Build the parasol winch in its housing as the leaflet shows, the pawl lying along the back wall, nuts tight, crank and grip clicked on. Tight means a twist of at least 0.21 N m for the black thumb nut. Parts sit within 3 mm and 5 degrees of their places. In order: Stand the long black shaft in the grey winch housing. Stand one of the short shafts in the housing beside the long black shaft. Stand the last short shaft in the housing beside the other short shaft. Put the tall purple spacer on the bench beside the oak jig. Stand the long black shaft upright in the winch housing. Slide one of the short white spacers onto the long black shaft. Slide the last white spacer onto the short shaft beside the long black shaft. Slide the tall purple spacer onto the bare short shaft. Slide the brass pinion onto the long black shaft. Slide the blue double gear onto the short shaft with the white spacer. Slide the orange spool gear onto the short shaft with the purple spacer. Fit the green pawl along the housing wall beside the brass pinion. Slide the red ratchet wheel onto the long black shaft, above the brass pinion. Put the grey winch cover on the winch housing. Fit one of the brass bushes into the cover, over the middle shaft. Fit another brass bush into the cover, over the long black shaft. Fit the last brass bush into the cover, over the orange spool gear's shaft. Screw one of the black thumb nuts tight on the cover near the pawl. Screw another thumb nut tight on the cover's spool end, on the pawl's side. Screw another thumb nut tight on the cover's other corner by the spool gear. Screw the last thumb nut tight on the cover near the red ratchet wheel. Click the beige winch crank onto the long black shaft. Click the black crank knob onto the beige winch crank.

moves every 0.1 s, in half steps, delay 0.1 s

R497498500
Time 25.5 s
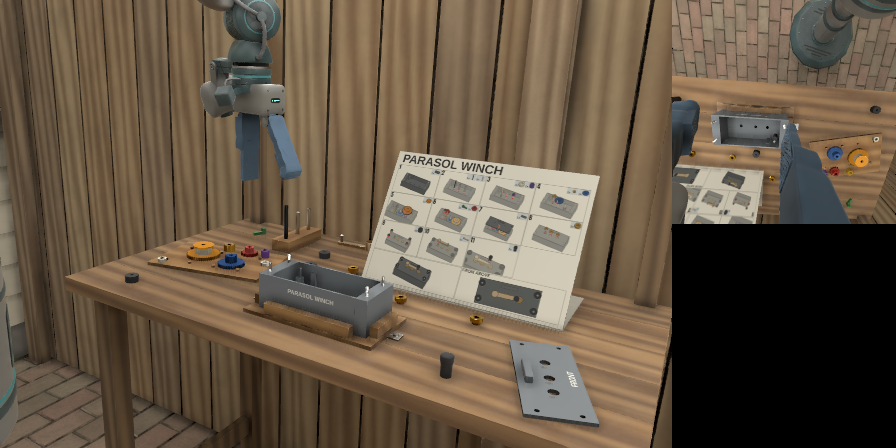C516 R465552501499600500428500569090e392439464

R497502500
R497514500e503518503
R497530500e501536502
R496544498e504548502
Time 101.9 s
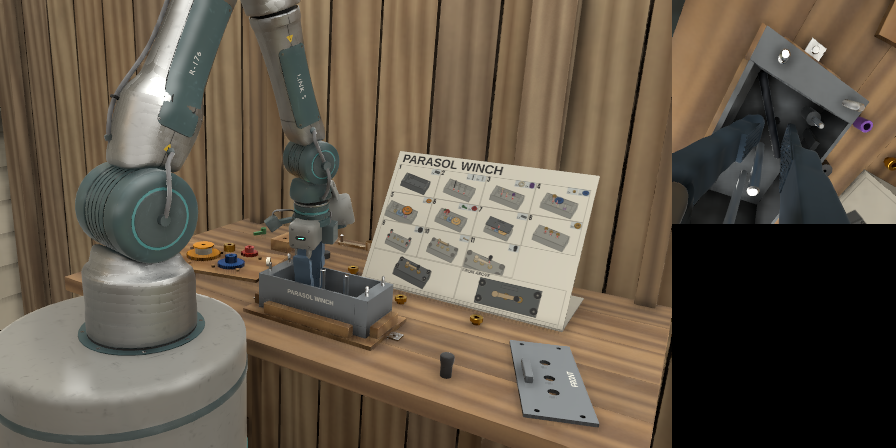C516 R492609516503599510528490595026e461458479

R502500499500514500500
R506498498500518500500
R509498495500520500500
R510498497500520500500
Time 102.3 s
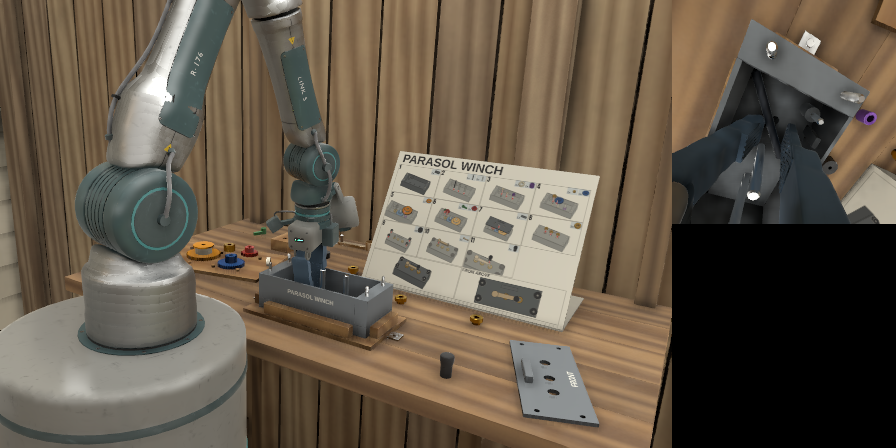C516 R493609516504599509538490592026e462459480

R510498497502520499500
R509498495502520499500
R508498494500520500500
R508498494500520500500
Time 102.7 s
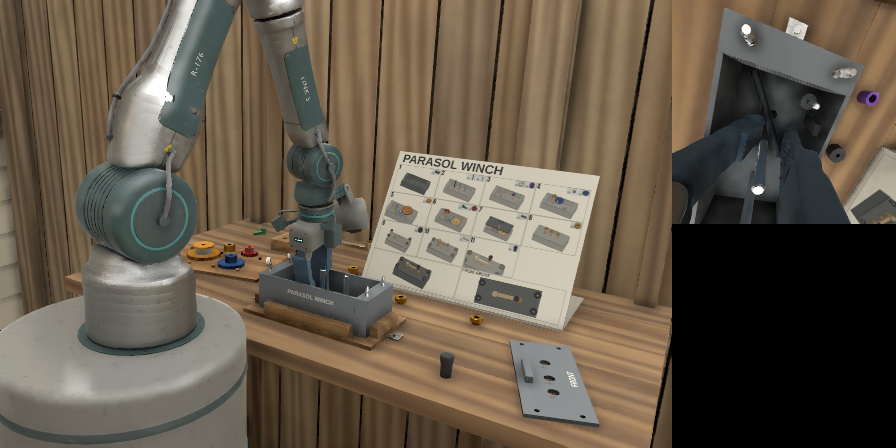C516 R495609515505599509551489585026e463459479

R508498494500520500500
R506498495500518500500
R503498497499514498500
R502498499499508498500
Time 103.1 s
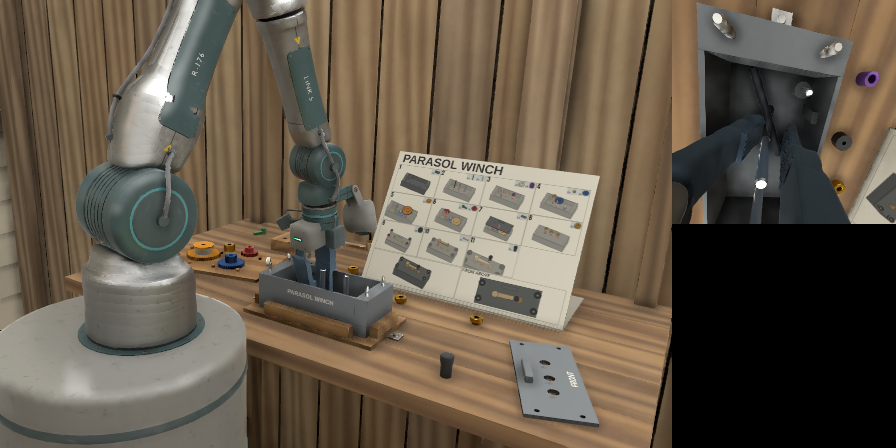C516 R497609515506599508563490577026e463459479

hold
hold
hold
R494498499500494500500
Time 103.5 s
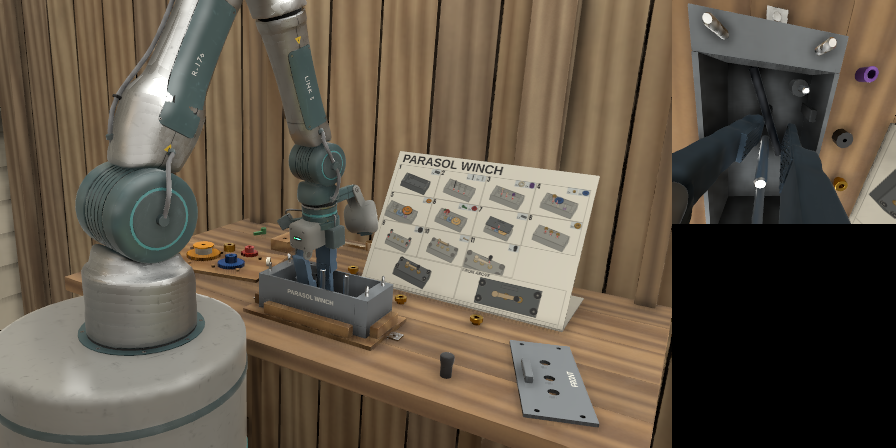C516 R497609515507599508564490576026e463459479

R489498499502490499500
R484498500502488499500
R483496501502486499500
R486496501502488499500
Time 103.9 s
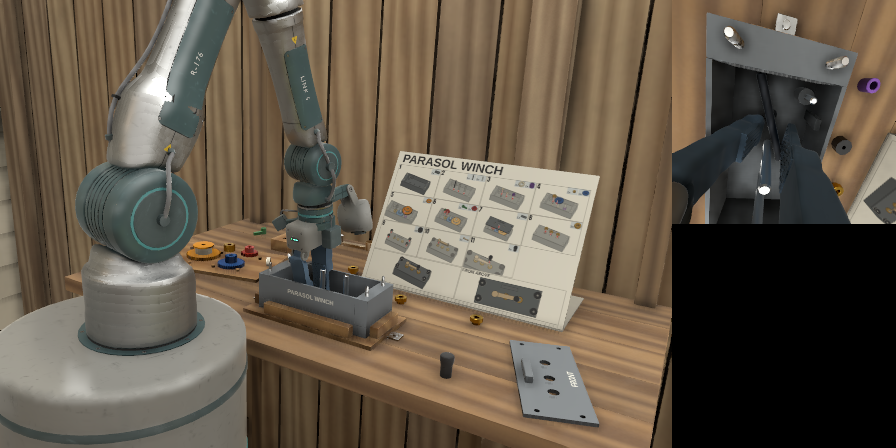C516 R495609515507599509559489580026e462459479

R490498500503492500496
R496498498503500500500
R502498499500510500500
R504498499500516500500
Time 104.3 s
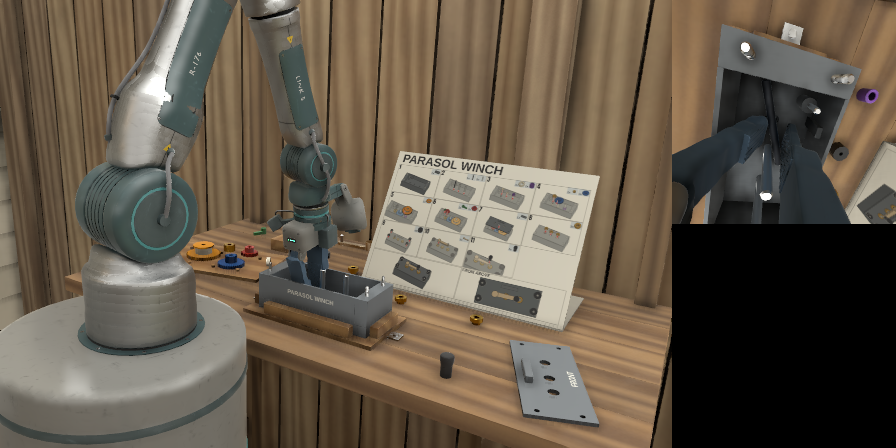C516 R493609515507599510556488582022e461459479

R507498499500518500500
R506498498500520500500
R506498498500518500500
R504498499500516500500
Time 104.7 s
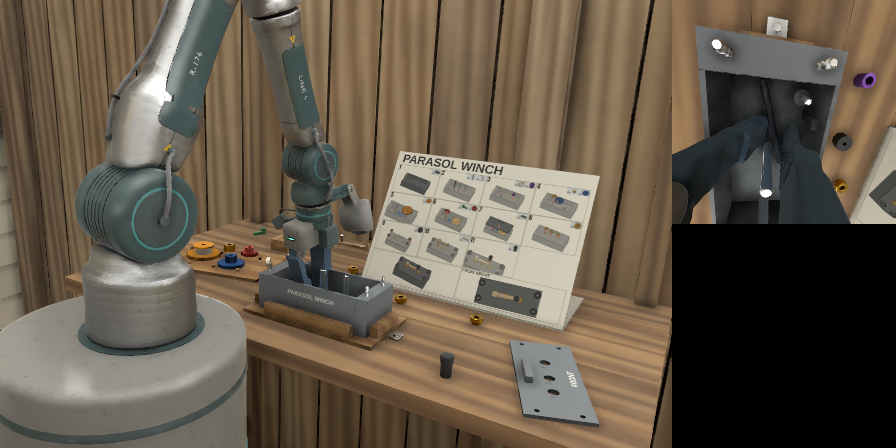C516 R495609515508599509567488573022e462459479

R504498499502514499496
R502498499503508497500
R502498499503504495496
R502498499502504496500
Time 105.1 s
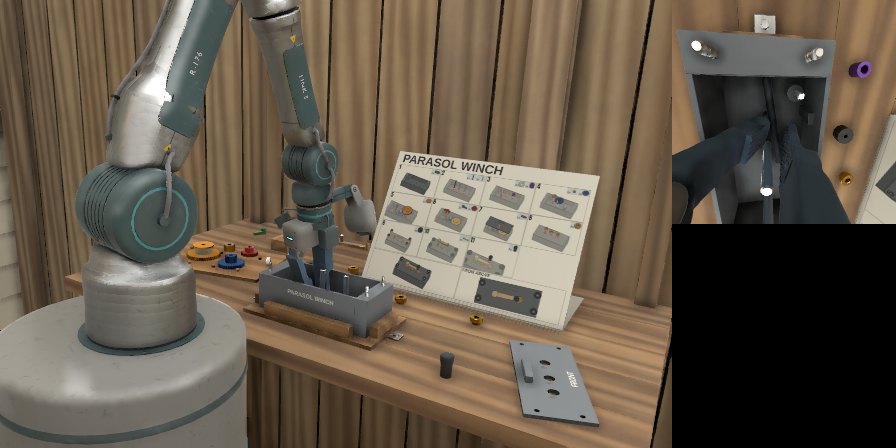C516 R496609515510599510572486568018e462459479

R500498497502508499500
hold
R499500498
hold
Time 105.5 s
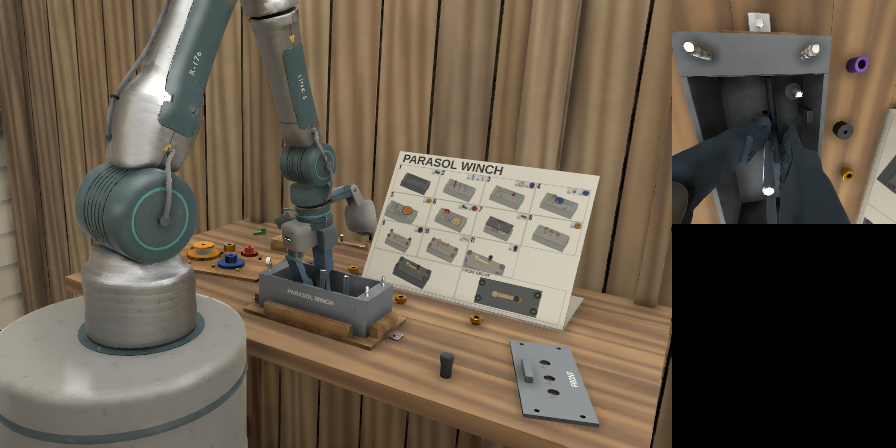C516 R496609515511599510575485564018e461459479

R500498500
hold
hold
hold
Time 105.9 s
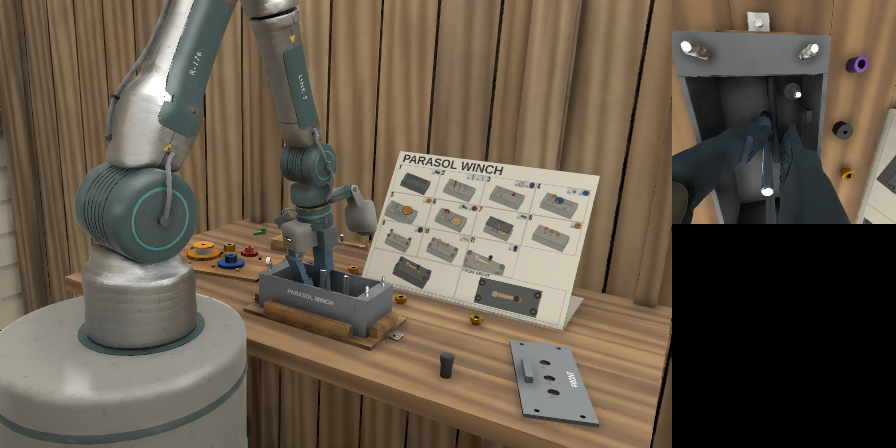C516 R496609515511599510575485565018e461459479

R499484498
R499468498
R497446497
R497432497
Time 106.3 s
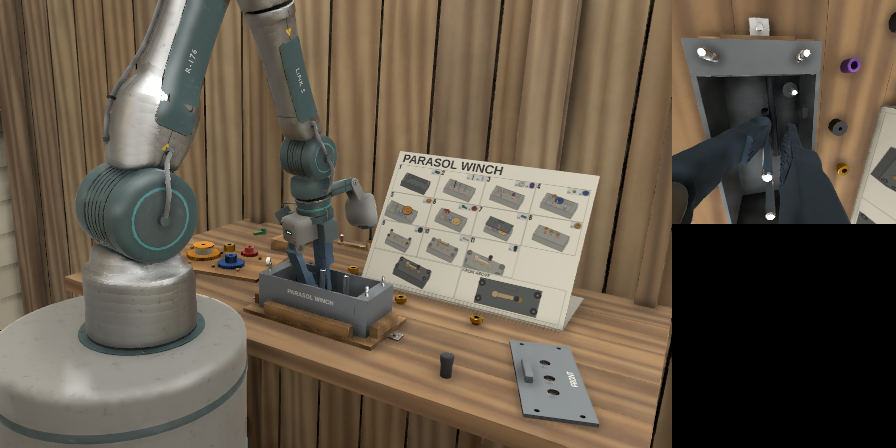C516 R496604515511599510575485565018e459457476

R499432498500502500500
R502444499498508501488
R509466495497530503500
R515486490497556505500
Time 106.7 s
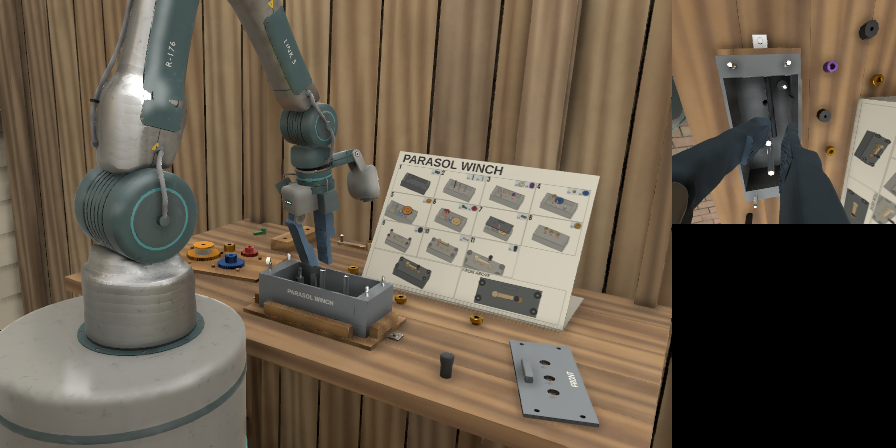C516 R496591515512599509578485560014e450453466

R520496489496572508500
R520498487498578510500
R520498487498580510500
R520498487500580510500
